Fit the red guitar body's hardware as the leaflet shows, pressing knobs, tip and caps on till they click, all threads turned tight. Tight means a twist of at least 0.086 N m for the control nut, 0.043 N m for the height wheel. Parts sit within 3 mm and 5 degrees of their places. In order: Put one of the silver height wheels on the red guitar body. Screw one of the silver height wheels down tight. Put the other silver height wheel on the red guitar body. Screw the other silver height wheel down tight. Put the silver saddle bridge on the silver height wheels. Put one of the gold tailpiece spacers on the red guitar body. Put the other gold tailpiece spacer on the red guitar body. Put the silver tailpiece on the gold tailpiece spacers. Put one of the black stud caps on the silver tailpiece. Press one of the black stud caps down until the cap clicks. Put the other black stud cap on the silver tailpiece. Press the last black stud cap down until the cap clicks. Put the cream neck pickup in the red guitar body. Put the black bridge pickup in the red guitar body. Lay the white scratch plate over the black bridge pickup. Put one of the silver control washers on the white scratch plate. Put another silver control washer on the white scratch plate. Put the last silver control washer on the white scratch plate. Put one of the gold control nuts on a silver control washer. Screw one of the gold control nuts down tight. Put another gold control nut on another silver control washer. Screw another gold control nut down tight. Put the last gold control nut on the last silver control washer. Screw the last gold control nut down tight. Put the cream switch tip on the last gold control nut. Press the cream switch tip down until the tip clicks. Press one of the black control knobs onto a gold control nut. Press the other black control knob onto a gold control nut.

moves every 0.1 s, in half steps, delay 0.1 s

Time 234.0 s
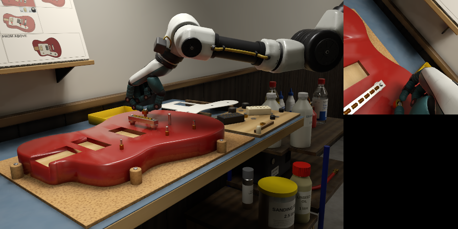C514 R485544450499600500407499537003t518533607i518558608m507545563r490543556l478542551e587508443

R502506498
R502506498
R502508498
R502508498
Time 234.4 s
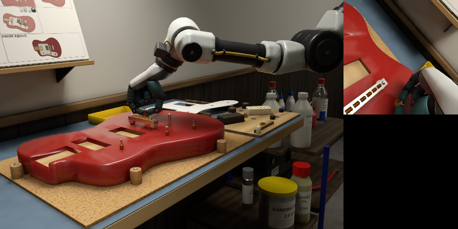C514 R485546450499600500407499537003t518533607i518558608m507545563r490543556l478542551e588508443

R502508498
R502504498
R502496498
hold
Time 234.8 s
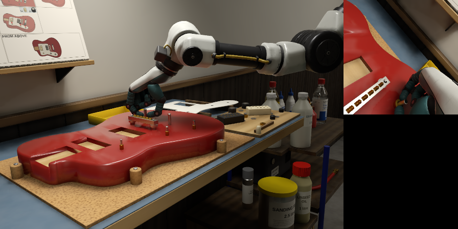C514 R485547450499600500407499537003t518533607i518558608m507545563r490543556l478542551e588508443

hold
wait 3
Rt501505497i501494497
Rt500502499i500498499
Rt500499500i500501500
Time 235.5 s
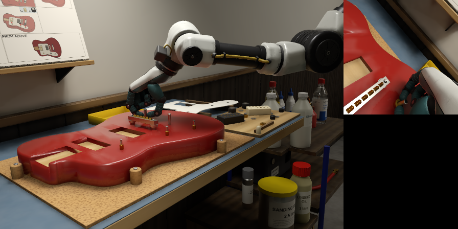C514 R485547450499600500407499537003t518533607i518558608m507545563r490543556l478542551e588508443

Rt500497500i500503500
Rt500495500i499505500
Ri499507500m500499504r500498503l500499503
Rm500498507r500497504
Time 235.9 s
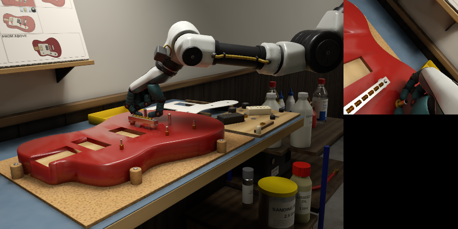C514 R485547449499600500407500537010t518529607i518563608m507544563r490542557l478541551e588508443

Rm500499509r500498506l501498506
Rl500499503
R502490498m500501504
R502482498r500500502l500500502
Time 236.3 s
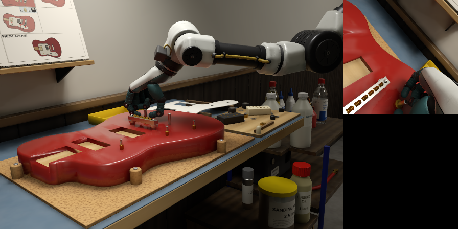C514 R485547449499600500407500537012t518528607i517566608m507543572r490540562l478540556e588508443

R502468498m500500502r500500502
R502456498r500500502
R502446498r500500502l501500502
R504446499502500498500
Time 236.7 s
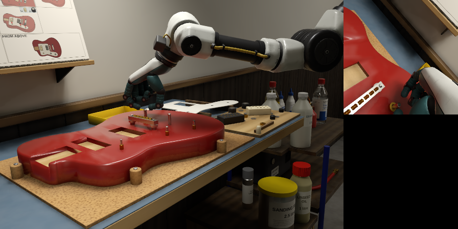C514 R485540449499600500407499537012t518528607i517566608m507543574r490540565l478539558e587507443

R502456500
R502468498
R502482498
hold
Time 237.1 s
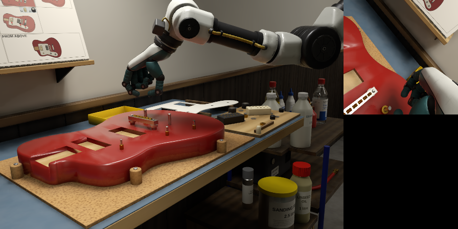C514 R485533449500600500407500537012t518528607i517566608m507543574r490540566l479539559e585505442

hold
hold
B501501499
B503506494
B508514486
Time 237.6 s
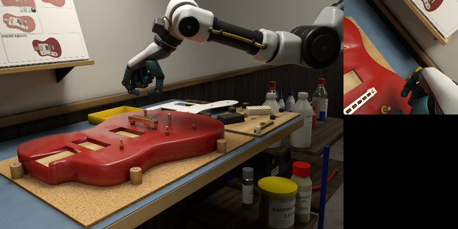C514 R485533450500600500407500538012t518528607i517566608m507543574r490540566l479539559e585505442

B513522478
R501496490500500500500 B518529471
B523536463
B527543457
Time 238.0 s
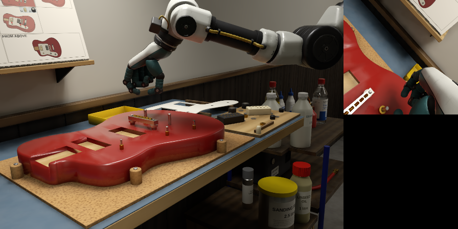C514 R485533451500600500411500545012t518528607i517566608m507543574r490540566l479539559e584505434

B530548452
B532551448
R500498500 B535554444
B536556442
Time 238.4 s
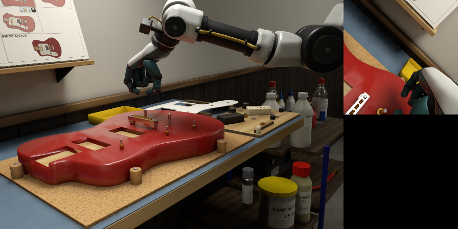C514 R484533453500600500419500559012t518528607i517566608m507543574r490540566l479539559e579505421

B537557441
B537557441
B537556442
B534553445
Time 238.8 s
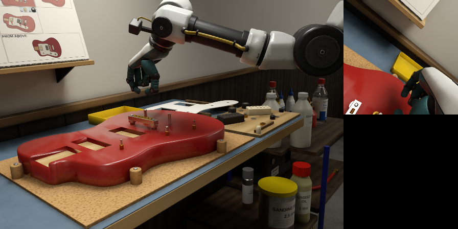C514 R484533455500600500429500571012t518528607i517566608m507543574r490540566l479539559e574505410

B532551448
B528545454
B525539460
B521533466
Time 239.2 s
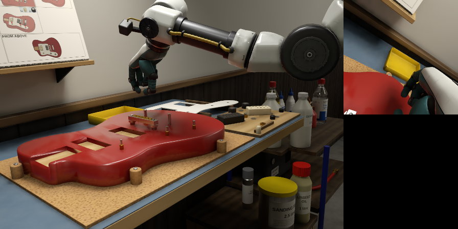C514 R483533457500600500442500582012t518528607i517566608m507543574r490540566l479539559e564505397

B517527472
B512519481
B507512489
hold
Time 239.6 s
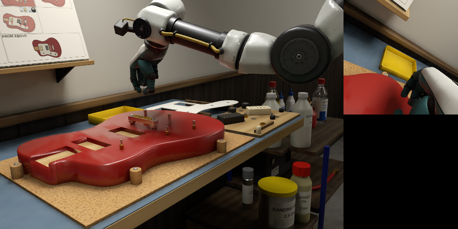C514 R483533458500600500448500585012t518528607i517566608m507543574r490540566l479539559e560506393

hold
hold
hold
hold
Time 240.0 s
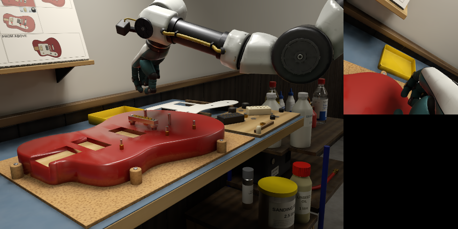C514 R484533459500600500448500585012t518528607i517566608m507543574r490540566l479539559e560505393

hold
hold
hold
hold
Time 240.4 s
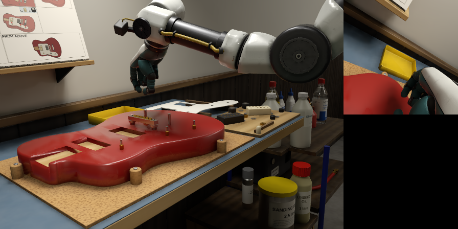C514 R484533458500600500448500585012t518528607i517566608m507543574r490540566l479539559e560505393

R508496501
R518498504500502500500
R533500510
R548502516500504500500
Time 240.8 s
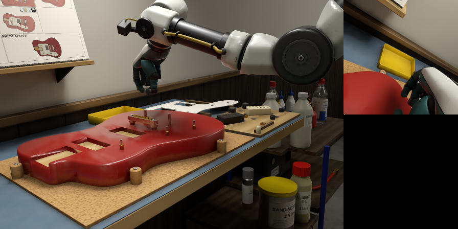C514 R487534459500600500448500586012t518528607i517566608m507543574r490540566l479539559e563507394

R568502524500506500500
R583504530500508500500
R594506536500508500500
R600508538500508500500
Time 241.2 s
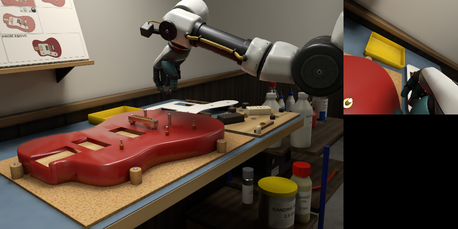C514 R503535466500600500453500588012t518528607i517566608m507543574r490540566l479539559e576513399

R602508541500508500500
R602508539500508500500
R600508536500508500500
R598508536500508500500
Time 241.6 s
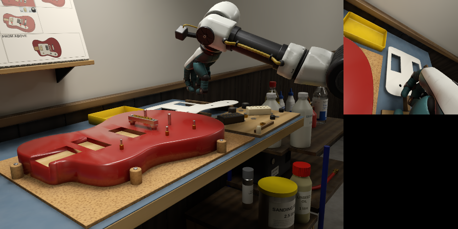C514 R524538474500600500458500591012t518528607i517566608m507543574r490540566l479539559e597516408

R592510535500508500500
R585512533500508500500
R575514529500508500500
R569516527500506500500
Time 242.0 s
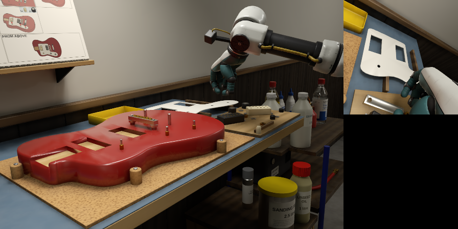C514 R542541481500600500463500593012t518528607i517566608m507543574r490540566l479539559e619511417

R560518521500504500500
R550520518500504500500
R542522515500504500500
R535524512500504498500
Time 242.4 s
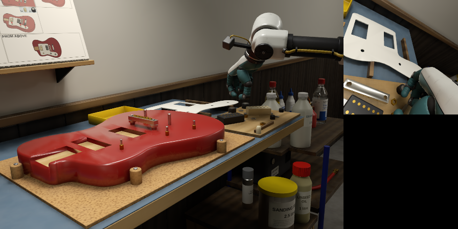C514 R553546485499600500466500594012t518528607i517566608m507543574r490540566l479539559e632504421

R525526509500504500500
R517528506500504500500
R510524503
R502518498
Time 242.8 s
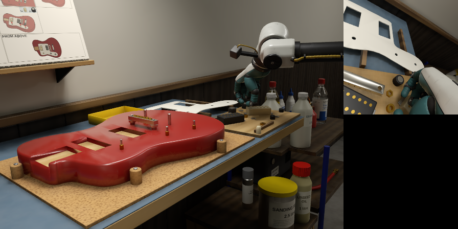C514 R557551487500600500468500595012t518528607i517566608m507543574r490540566l479539559e635503421

hold
hold
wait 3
R498498500
hold
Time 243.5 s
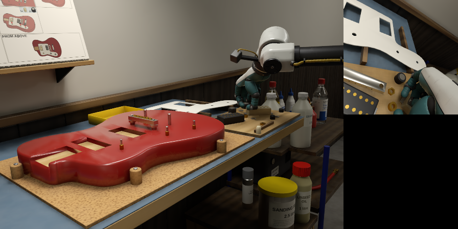C514 R557553487500600500468500595012t518528607i517566608m507543574r490540566l479539559e634504420

hold
hold
R498498498
R499500496500502500500
R499504496
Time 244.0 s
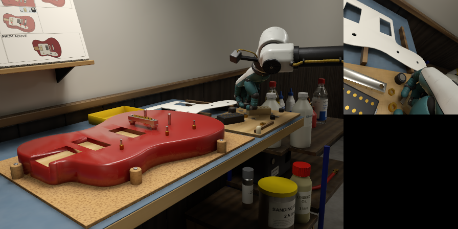C514 R557553487500600500468500595012t518528607i517566608m507543574r490540566l479539559e634505419

R499504496
R498506498
R498508498
R498508498
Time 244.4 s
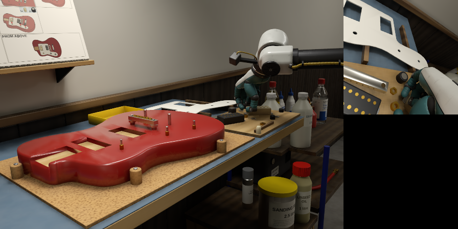C514 R557555487500600500469500595012t518528607i517566608m507543574r490540566l479539559e632506418

R498508498
R498508498
R500508498
R500506498
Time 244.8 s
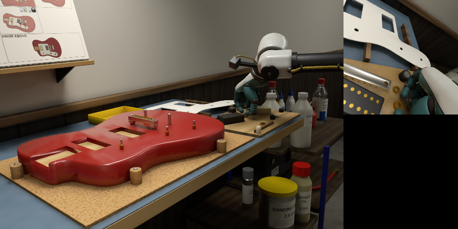C514 R557558487500600500469500595012t518528607i517566608m507543574r490540566l479539559e632508417

hold
hold
hold
Rt500505500i501495500
hold
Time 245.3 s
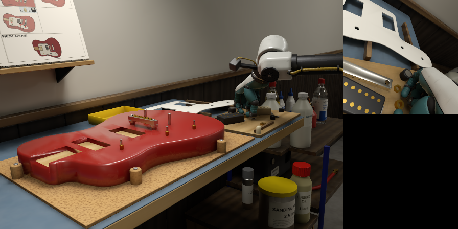C514 R557558487500600500469500595010t518529607i518565608m507543574r490540566l479539559e631508417

Ri501494500
Ri501494500
Rt500501500i501495500
Rt500502500i500497500
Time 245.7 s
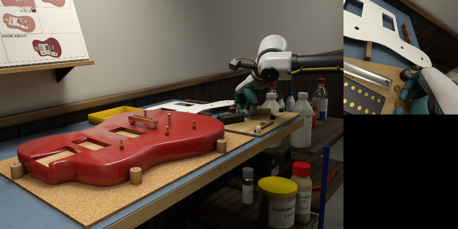C514 R557558487500600500469500595003t518533607i519558609m507543574r490540566l479539559e631508417

Rt500500499i500498498
Rt500502498i500496497m500500498r500500498l500500498
Rt500505497i501494496m500500497r500500497
Rm500500497l501500497
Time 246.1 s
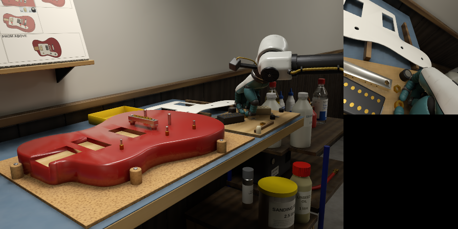C514 R557558487500600500469500595003t518533607i518558608m507543573r490540564l479539558e631508417

Rm500500497r500500497
Rm500500497r500500497l501500498
Rt500504497m500500497r500500497l500500498
hold
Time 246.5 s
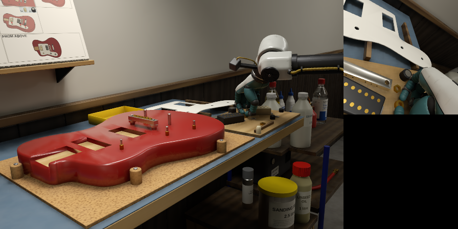C514 R557558487500600500469500595003t518533607i518558608m507543569r490540561l479540555e631508417

Rm500500497r500500497l500500498
hold
R498490498m500500497r500501498l500501498
R498478498
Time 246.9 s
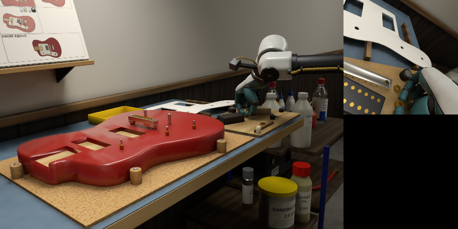C514 R557558487500600500469500595003t518533606i518558608m507543566r491540558l479540553e632508417

R498462498m500501498r499501499l500501499
R498450498
R497446496500498498500m500501498r500501499l500501499
R495448493
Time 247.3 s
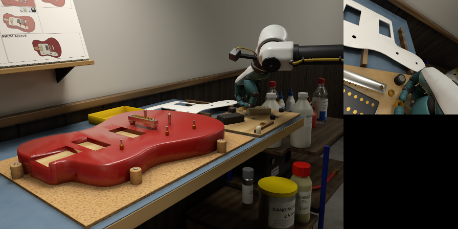C514 R556549487500600500469500595003t518533606i518558608m507544563r490541557l478541552e634503421

R489454489500496500500
R486456484r499501499
R480460481500498500500
R477462477500498500500
